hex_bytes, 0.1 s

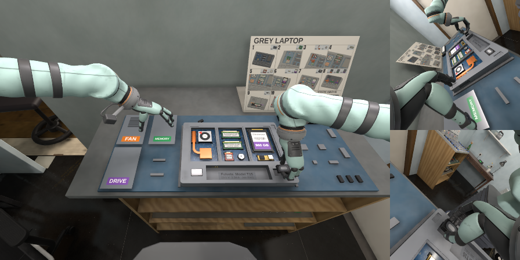R 267 452 226, 6 99 10, 2 10 -99, 20, tips 13 23 104, 20 55 105, 6 55 105. L -127 410 355, 0 100 0, -96 0 -26, 81, tips 13 10 103, 20 -89 104, 5 -89 105. Base. Head 0 43. Camera 524, 0 77 64, 100 0 0

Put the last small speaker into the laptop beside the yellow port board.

80080181E800800800F1080080080080080080080080080080080080080080080000C800800800800800800800800800800800800800800
